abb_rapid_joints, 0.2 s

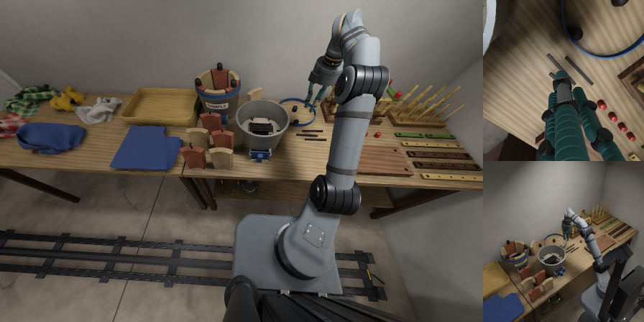R joints 31 -28 37 52 -34 107 -130, 641 -112 186, 5 0 -100, 100 4 5, 25. Torso joints 595. Base. Camera 9 172 675, 54 3 -84, 6 -100 0
MoveAbsJ [31.5,-27.6,37.0,51.7,-34.0,107.1,-130.1], vmax, fine, tool0;
g_MoveTo 24.8;
Set_torso [594.7];
Set_base [0.0,0.0,0.0];

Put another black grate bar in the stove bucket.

MoveAbsJ [30.5,-21.5,43.6,45.8,-34.6,108.2,-135.8], vmax, fine, tool0;
Set_base [0.0,-0.2,0.0];
